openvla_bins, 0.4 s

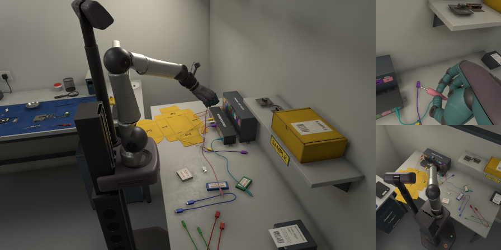R 117 -104 1397, 26 59 77, 83 28 -49, 0, tips 18 36 106, 19 55 108, 7 45 62, -10 43 56, -22 42 51. Base. Camera 1819, -4 -85 -53

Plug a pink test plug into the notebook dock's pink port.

126 167 190 128 168 155 0 128 126 130 128 130 130 128 128 128 128 128 128 128 128 128 128 128 128
